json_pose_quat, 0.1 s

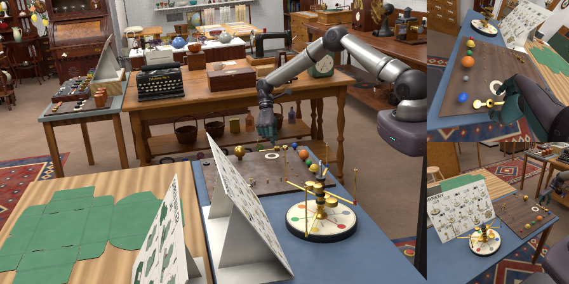R 494 -264 58, -21 9 -97, 40 92 0, 23, tips 15 21 124, 15 73 125, 6 43 74, -10 40 66, -21 39 60. Base. Camera 773 1422 736, -1 -93 -36, -99 5 -9
{"arm": {"position": [0.494, -0.264, 0.058], "rotation": [0.111, -0.204, -0.972, -0.023], "gripper": 0.023, "thumb": [0.015, 0.021, 0.124], "index": [0.015, 0.073, 0.125], "middle": [0.006, 0.043, 0.074], "ring": [-0.010, 0.040, 0.066], "little": [-0.021, 0.039, 0.060]}, "base": [0.000, 0.000, 0.000]}

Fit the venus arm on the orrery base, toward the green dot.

{"arm": {"position": [0.494, -0.262, 0.054], "index": [0.015, 0.073, 0.126], "middle": [0.006, 0.043, 0.073], "ring": [-0.010, 0.040, 0.065]}}
